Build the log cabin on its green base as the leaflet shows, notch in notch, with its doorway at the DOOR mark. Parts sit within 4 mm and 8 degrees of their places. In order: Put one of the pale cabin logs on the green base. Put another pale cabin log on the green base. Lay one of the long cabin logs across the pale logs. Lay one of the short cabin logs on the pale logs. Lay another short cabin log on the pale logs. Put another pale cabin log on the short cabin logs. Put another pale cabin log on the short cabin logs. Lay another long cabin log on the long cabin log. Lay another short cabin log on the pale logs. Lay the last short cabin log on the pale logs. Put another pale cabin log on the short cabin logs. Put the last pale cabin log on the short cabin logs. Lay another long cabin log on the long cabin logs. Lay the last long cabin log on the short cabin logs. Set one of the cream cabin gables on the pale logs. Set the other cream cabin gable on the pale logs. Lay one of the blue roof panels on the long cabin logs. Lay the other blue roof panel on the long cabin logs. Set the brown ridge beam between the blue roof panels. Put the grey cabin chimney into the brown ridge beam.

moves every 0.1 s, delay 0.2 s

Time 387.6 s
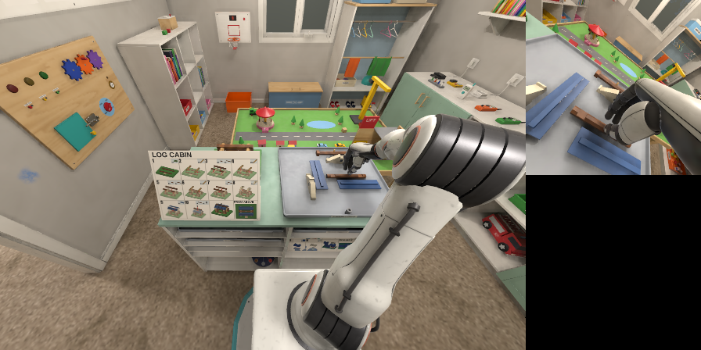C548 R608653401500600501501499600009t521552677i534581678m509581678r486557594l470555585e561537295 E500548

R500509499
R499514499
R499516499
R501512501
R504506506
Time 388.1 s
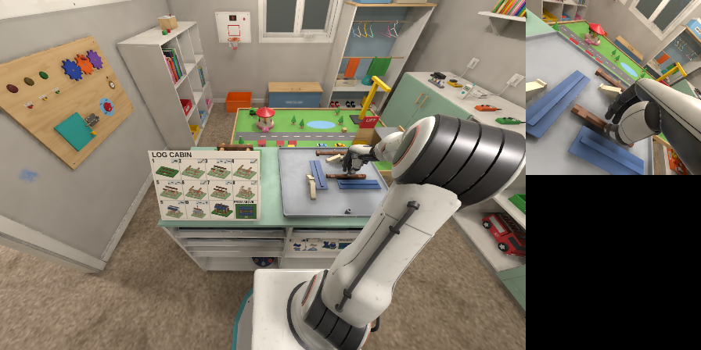C548 R608656401500600500501500600009t521552677i533581678m509581678r486557594l470555585e562538296 E500548

R506501510
R506500510
R504500507t499501500
R502500503500501499500
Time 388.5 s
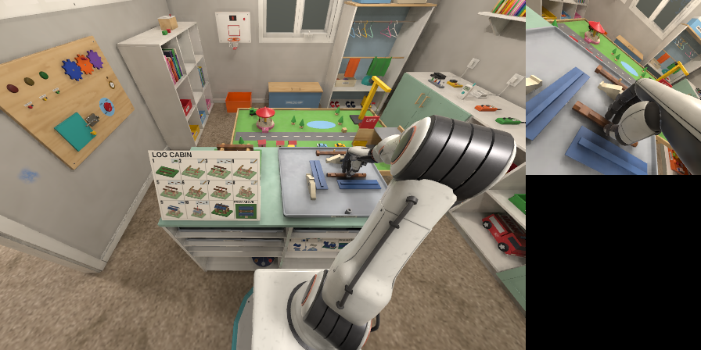C548 R609660404500600500501500600009t522551677i533581678m509581678r486557594l470555585e564540299 E500548

hold
Rt499502499
hold
Rt499496499i500505500m500505499
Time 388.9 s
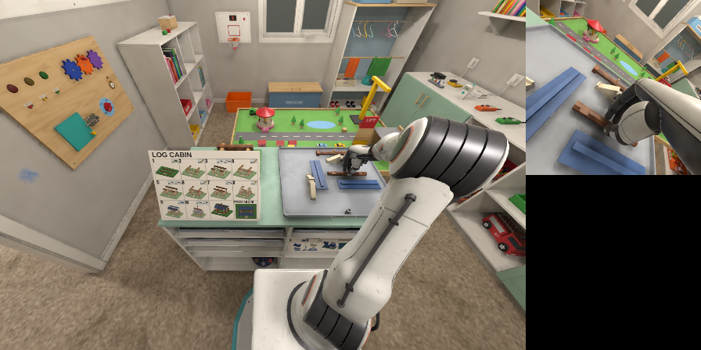C548 R611660406501600500502500600010t521551677i534581678m509582678r486557594l470555585e565541301 E500548

Rt500489499i500512500m500512499
Rt500488500
Rt500493500i500505500m500505500
Rt500499501
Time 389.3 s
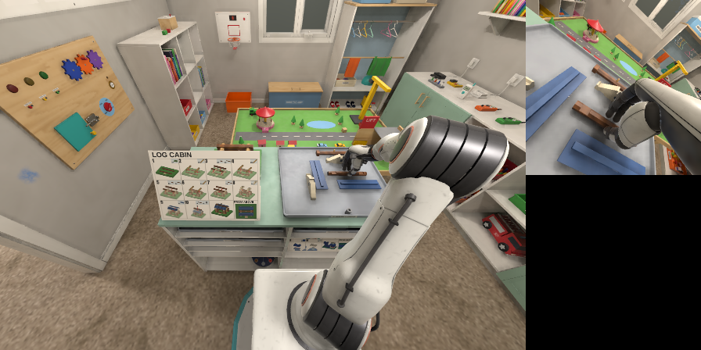C548 R611660406501600500502500600019t521547676i533587678m509587677r486557594l470555585e565541301 E500548

Rm500499500
hold
R499499499
hold
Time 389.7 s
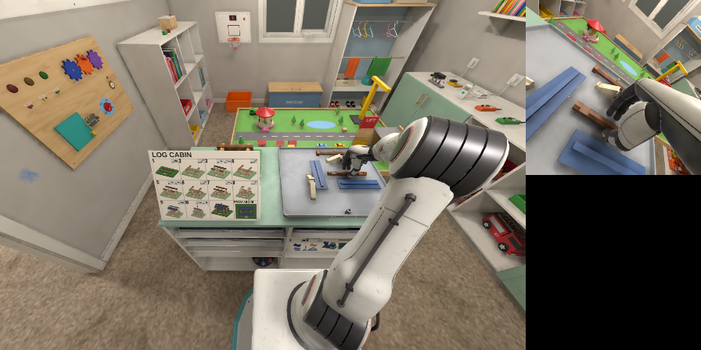C548 R611660406501600500502500600031t521540677i533592678m509592677r486557594l470555585e564541301 E500548

hold
R499499499
hold
R499501499
R499506498
R500508498
hold
R500500499
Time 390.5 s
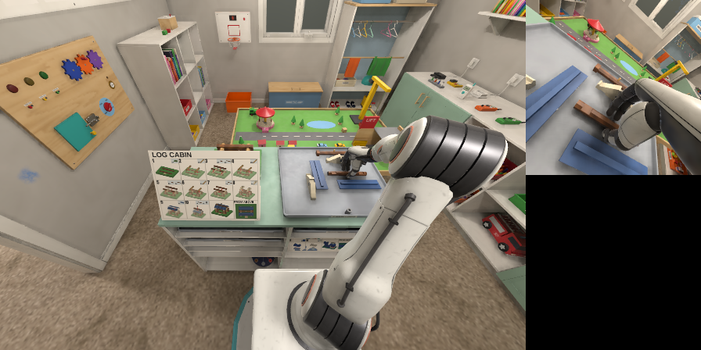C548 R610662406501600500502500600030t521541677i533592678m509592677r486557594l470555585e565541301 E500548

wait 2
Rt500506500i500495500m500496501
hold
Rt500506500i500495500m500495500
Rt500506500i500495500m500494500
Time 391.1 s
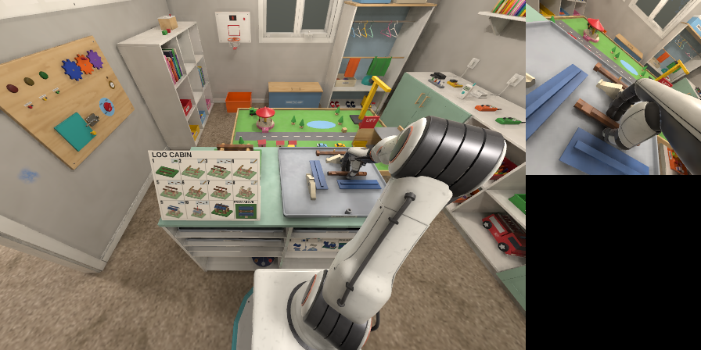C548 R610663406501600500502500600028t521542677i533591678m509591678r486557594l470555585e565541301 E500548

Rt500501500i500499500m500494500
Rt500505498i500498499m500498499
Rt501511496i499496498m500497497r500501497l500500497
Rt502517495i499494498m500495497r500500496l501500496
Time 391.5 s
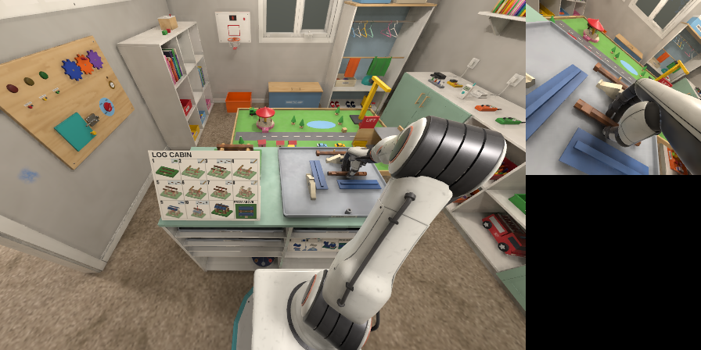C548 R610662406501600500502500600019t521545678i534586678m509586679r486557594l470555585e565541301 E500548

Ri499493498m500493497r500500496l501501496
Rr500500496l501501496
R498492499r500500496l501501496
R497481500r500501496
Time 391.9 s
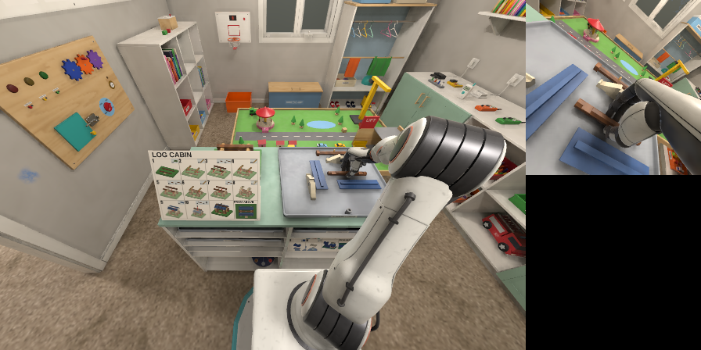C548 R610663406501600500502500600017t521548676i534586678m509587678r486557589l470556580e565541301 E500548

R486476502r499501496l500501497
R469479506
R456485509r499501496l500501497
R451487511
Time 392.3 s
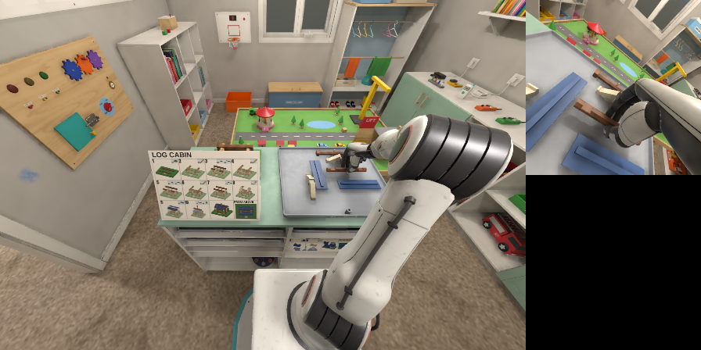C548 R608656406501600500502499600017t521548677i534586678m509587678r486558585l470557576e562539299 E500548

R449489511r500501497l500501498
R448489512r500502498l500501498
R448490511
R449490510
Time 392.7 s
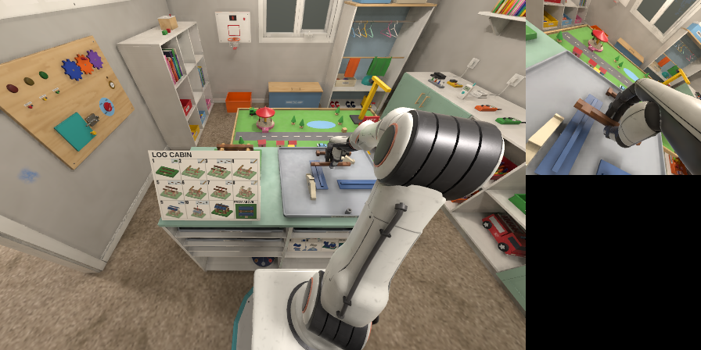C548 R584650412501600500502500600017t521548677i534586678m509587678r486559581l469559573e553536296 E500548

R449490510
R448489510
R447490508
R447490507
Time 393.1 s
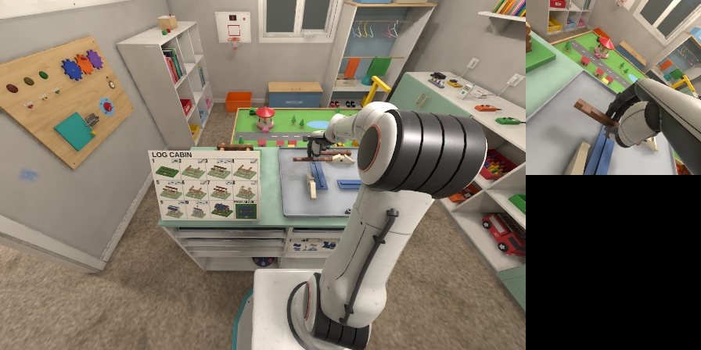C548 R562646417501600500502500600017t521548677i534586678m509587678r486560580l469559572e546534295 E500548

R448489506
R448489504
R447490502
R448490500
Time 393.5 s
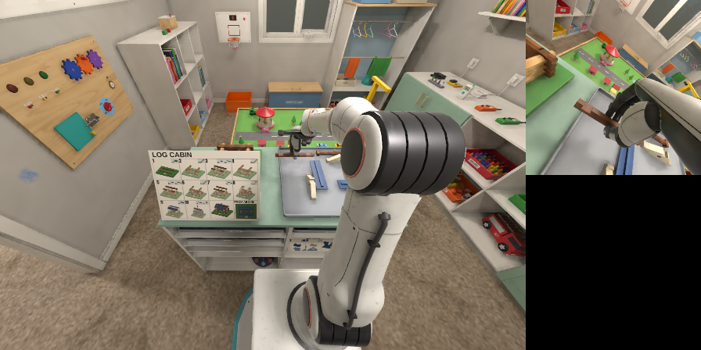C548 R539642421501600500502500600017t521548677i534586678m509587678r486560580l469559572e540534294 E500548

R448490498500501501500
R448490495
R448490494
R449489493
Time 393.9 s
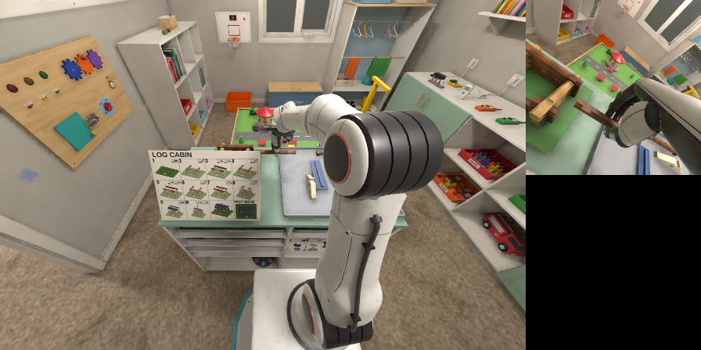C548 R515638421501600500503500600017t521548677i534586678m509587678r486560580l469559572e534534294 E500548

R449490493
R449490493
R448491492
R449491493
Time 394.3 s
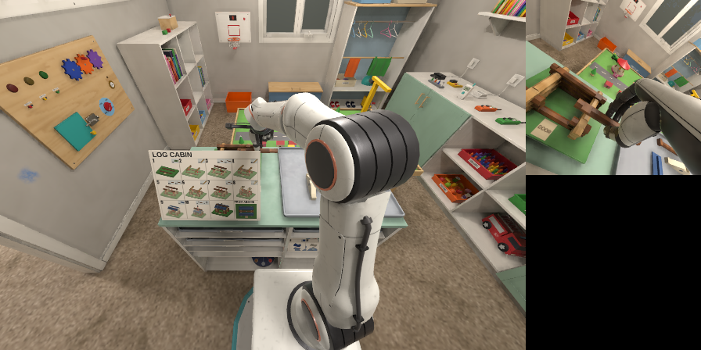C548 R492634419501600500503500600017t521548677i534586678m509587678r486560580l469559572e528534293 E500548

R452495493
R456503494500500501500
R468512495
R485520497
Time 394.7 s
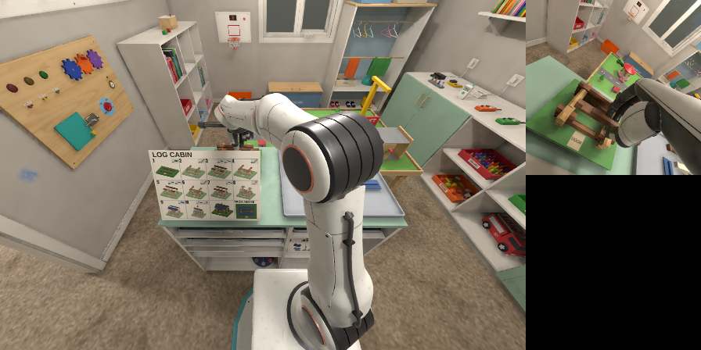C548 R472632417501600500503500600017t521548677i534586678m509587678r486560580l469559572e521536296 E500548

R498518499
hold
hold
hold
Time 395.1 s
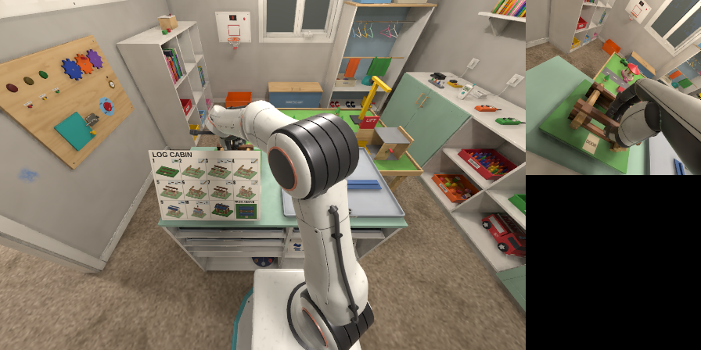C548 R463640416501600500503500600017t521548677i534586678m509587678r486560580l469559572e517539299 E500548

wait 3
R502499499
R503499499
hold
hold
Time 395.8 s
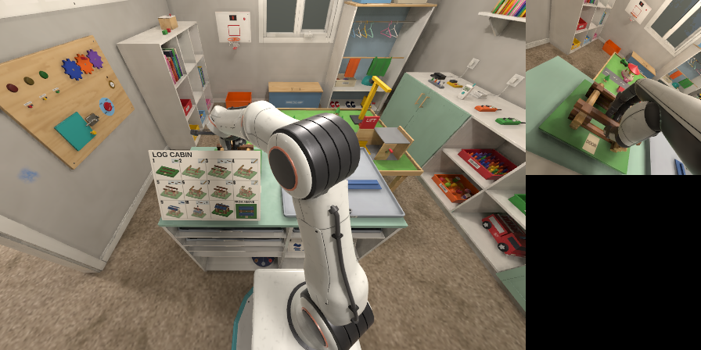C548 R464639416501600500503500600017t521548677i534586678m509587678r486560580l469559572e517539299 E500548

hold
R501504498
R501509498501501500500
R501511498t502514496m499492496r500501499
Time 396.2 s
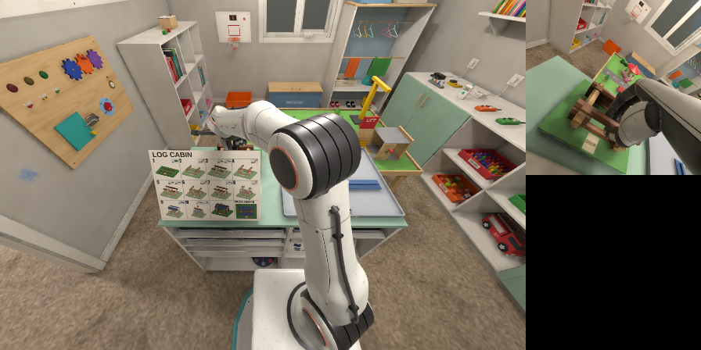C548 R464639416501600500503500600017t521548677i534586678m509587678r486560580l469559572e517539299 E500548

R501508499
R501504499
hold
hold
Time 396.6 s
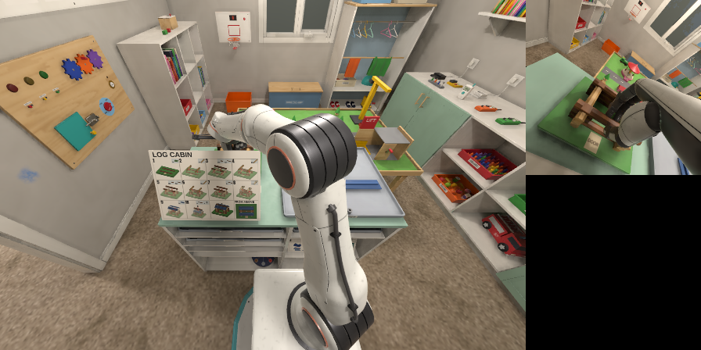C548 R464644415501600501504499600017t521548677i534586678m509586677r486561579l469559572e516539300 E500548

Rt502511497i499494498m500494498
Rt501504499i500498499m500498499
Rt500499500i500501500m500501500
Rt500499500i500501500m500501500
Rt500498500i500502500m500502500
Rt500498500i500502500m500502500
Rt500494500i500505500m500505500r500499502l500499502
hold
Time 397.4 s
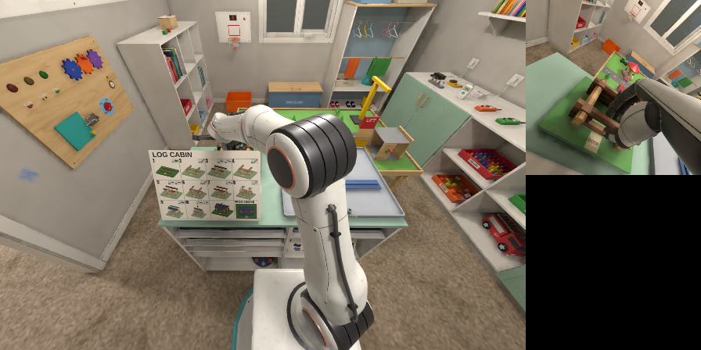C548 R464644415501600501504499600021t521546677i534588678m509588678r486561579l469559572e516539300 E500548

Rr500497509l500499506
Rr500498506l502496506
Rl501498507
Rr500500503l501499506
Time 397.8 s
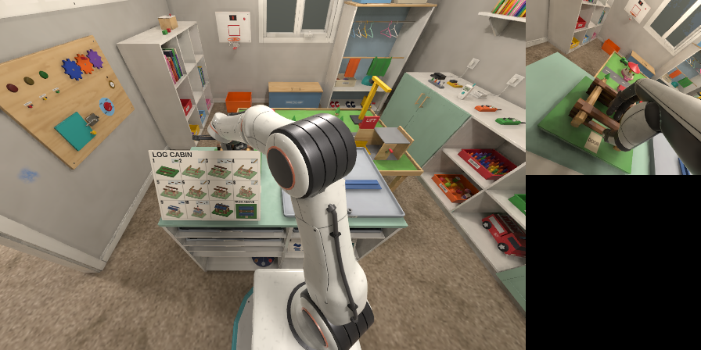C548 R464644415501600501504499600032t521540677i534593678m509593678r486559583l468558575e516539300 E500548

Rl500501504
Rr500500503l501500503
R501497499r500500503
R501487499r500500503
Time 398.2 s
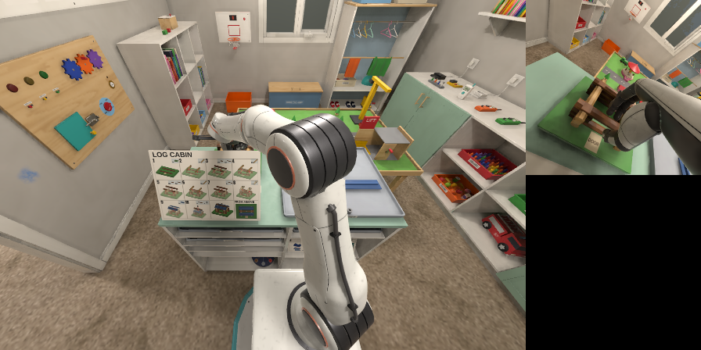C548 R464644415501600501504499600032t521540677i534593678m509593678r486558590l469556583e516539300 E500548

R504476500r500500503
R518475501
R534483503
R546492504
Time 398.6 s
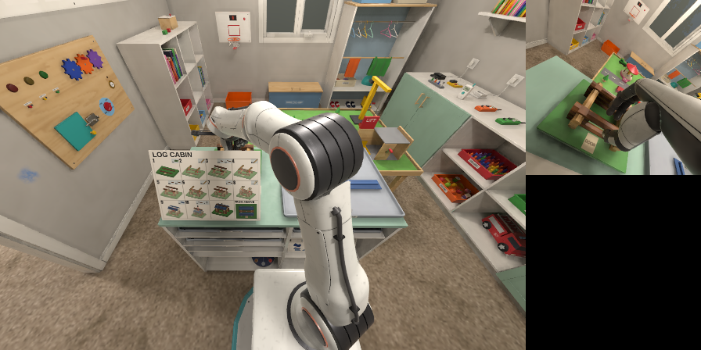C548 R465638416501600501504499600032t521540677i534593678m509593678r486558593l470555585e517538298 E500548

R552499505
R554503505500501500500
R554503505
R555503504
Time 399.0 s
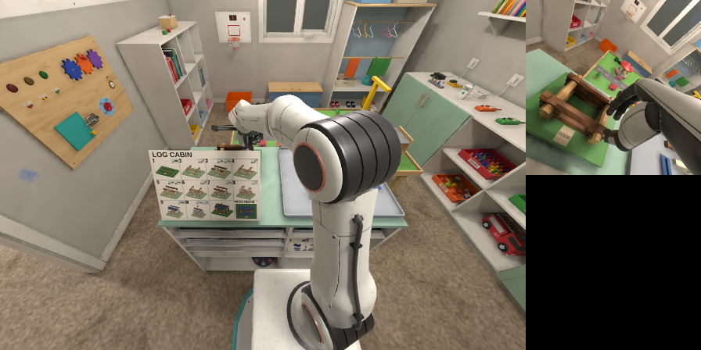C548 R482635417500600501504499600032t521540677i534593678m509593678r486558594l470555585e525535294 E500548

R555503504
R554504505
R555503505
R555503504
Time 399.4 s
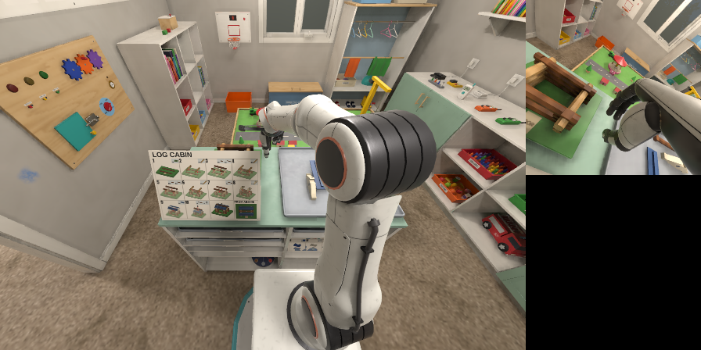C548 R506637419500600501504499600032t521540677i534593678m509593678r486558594l470555585e531533292 E500548

R553503505500501499500
R553504505
R554504505
R554503504500501500500
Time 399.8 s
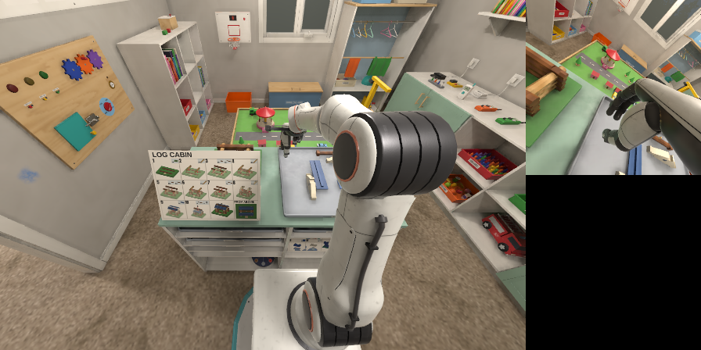C548 R533639422500600500505500600032t521540677i534593678m509593678r486558594l470555585e537533293 E500548

R554503504
R553503505
R553504505
R554504505
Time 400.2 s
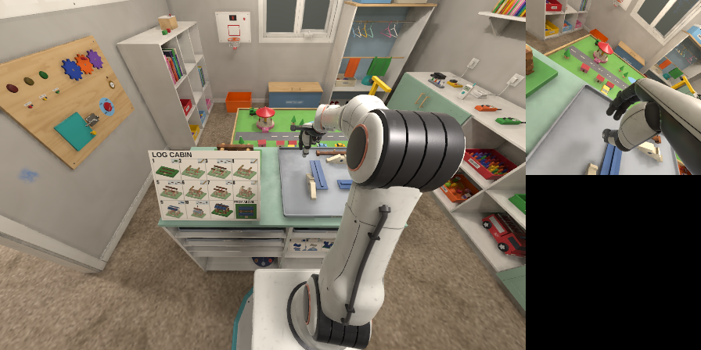C548 R556641424500600500506500600032t521540677i534593678m509593678r486558594l470555585e543535297 E500548

R554503504
R554503504
R554503505
R553504505500501499500
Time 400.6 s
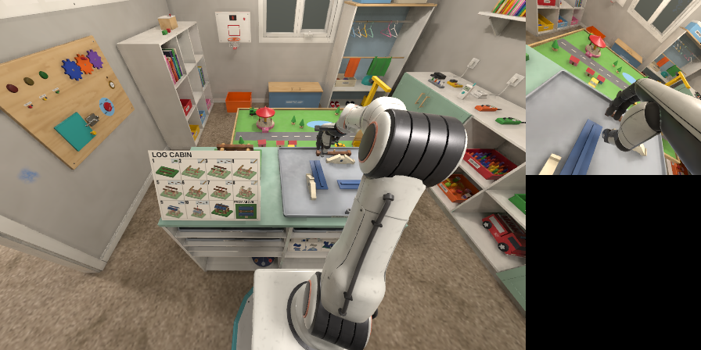C548 R580643427500600500506500600032t521540677i534593678m509593678r486558594l470555585e551538302 E500548

R550503504
R542503503
R531502502
R516500501
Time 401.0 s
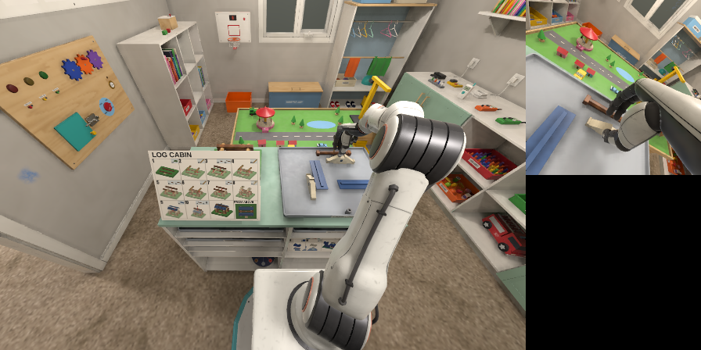C548 R603645429500600499506501600032t521540677i534593678m509593678r486558594l470555585e561544309 E500548

hold
hold
hold
hold
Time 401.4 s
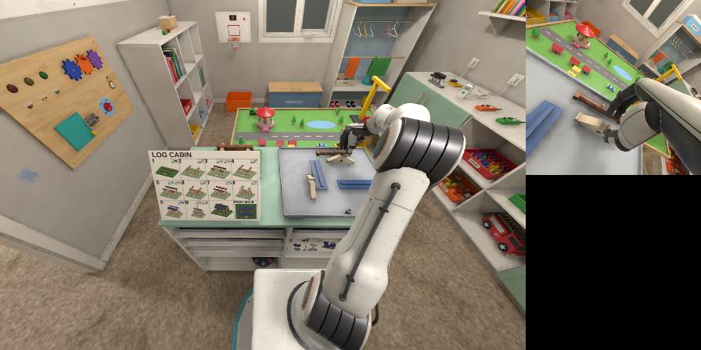C548 R609646429500600500506500600032t521540677i534593678m509593678r486558594l470555585e565547311 E500548

hold
R498500499
hold
R498499499
hold
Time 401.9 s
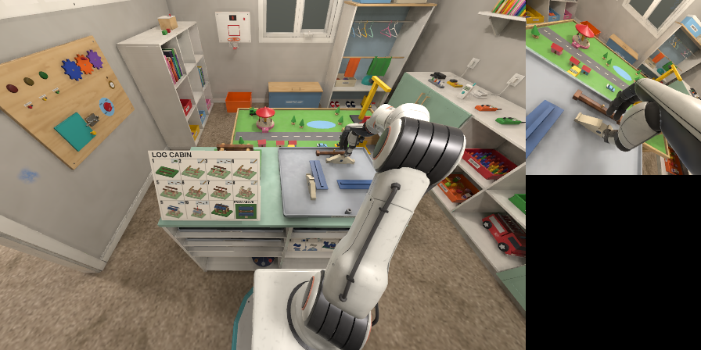C548 R609646429501600500507500600032t521540677i534593678m509593678r486558594l470555585e564547311 E500548

hold
R500508499
R500517499
R500520499
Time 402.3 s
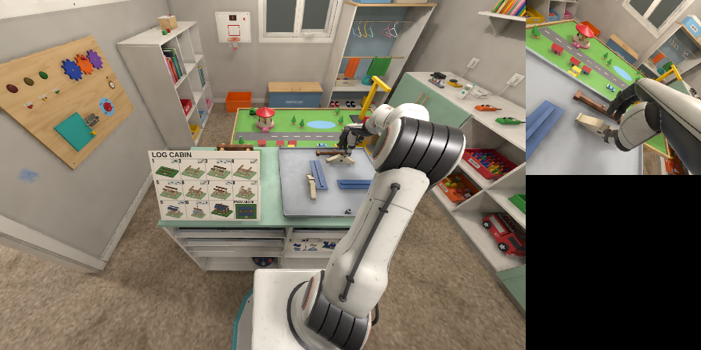C548 R609646429501600500507500600032t521540677i534593678m509593678r486558594l470555585e564547310 E500548

R500518500
R500517499
R500515499
R500508499
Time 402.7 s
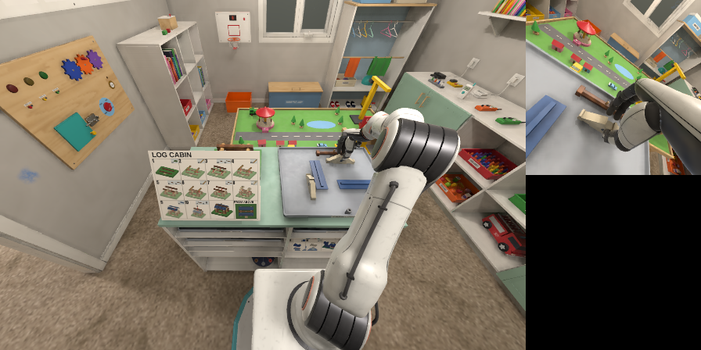C548 R609653429501600500506500600032t521540677i534593678m509593678r486558594l470555585e565549313 E500548

hold
hold
hold
hold
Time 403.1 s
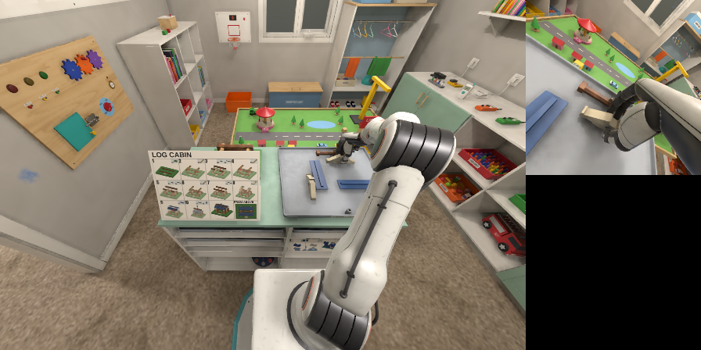C548 R609658429500600500507500600032t521540677i534593678m509593678r486558594l470555585e566550314 E500548

Rt500503500i500498500m500497500
Rt500505500i500495500m500495500
Rt500505500m500495500
Rt500505500i499495500m500495500
Rt500504500i500495500m500495500
Rt500499500i500495500m500495500
